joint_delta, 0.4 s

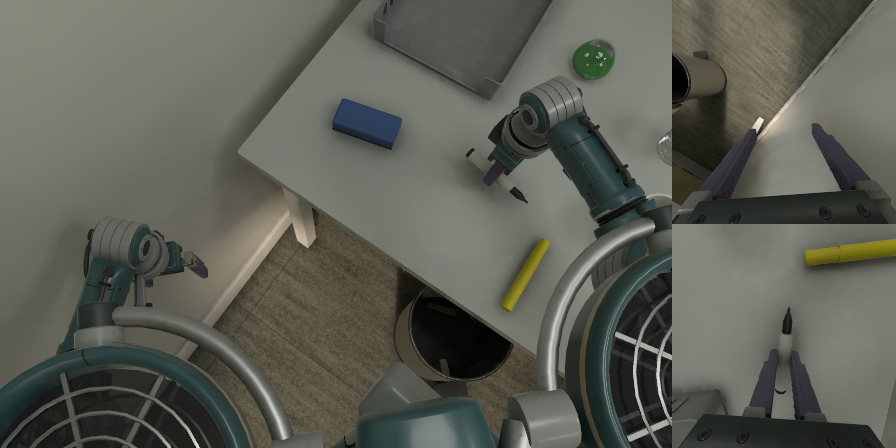R joints 87 29 -85 46 85 -90 -17, 465 -249 792, 2 0 -100, -57 82 -1, 17. L joints 62 47 -61 76 70 -93 23, 398 295 733, 0 0 -100, 0 100 0, 80. Torso joints 410. Camera 189 60 1605, 28 -5 -96, -17 -99 0

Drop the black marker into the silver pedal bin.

R509580500824513460723491 L502501500502501497501500 T498
